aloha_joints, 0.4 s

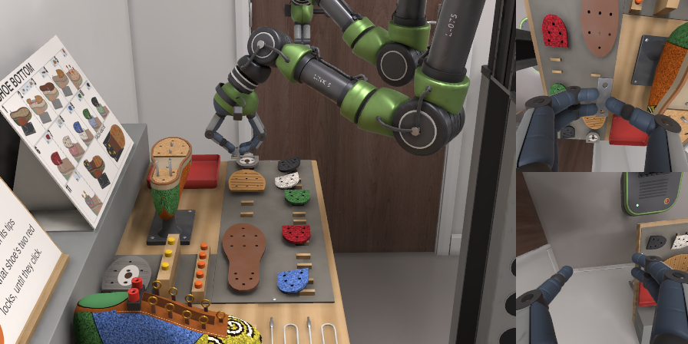R joints 41 -5 132 -30 -98 -142, 306 -491 244, 0 0 -100, 3 100 0, 84, tips 0 -51 145, 12 50 147, -12 50 146. L joints -36 3 108 -22 -77 -147, 469 -11 160, 1 -1 -100, 100 -2 1, 8, tips 0 13 129, 12 -12 131, -12 -12 131. Torso joints 780. Base. Camera 424 1307 710, 0 -91 -41, -100 0 -1
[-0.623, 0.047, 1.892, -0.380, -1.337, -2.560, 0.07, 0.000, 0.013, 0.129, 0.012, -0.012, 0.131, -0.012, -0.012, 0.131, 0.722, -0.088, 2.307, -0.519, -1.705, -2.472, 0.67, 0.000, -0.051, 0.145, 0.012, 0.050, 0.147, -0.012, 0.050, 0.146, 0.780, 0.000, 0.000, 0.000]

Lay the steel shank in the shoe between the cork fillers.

[-0.510, 0.203, 1.754, -0.321, -1.323, -2.656, 0.00, 0.000, 0.008, 0.127, 0.012, -0.008, 0.129, -0.012, -0.008, 0.129, 0.723, -0.089, 2.309, -0.518, -1.705, -2.474, 0.67, 0.000, -0.052, 0.145, 0.012, 0.050, 0.146, -0.012, 0.051, 0.146, 0.780, 0.000, 0.000, 0.000]
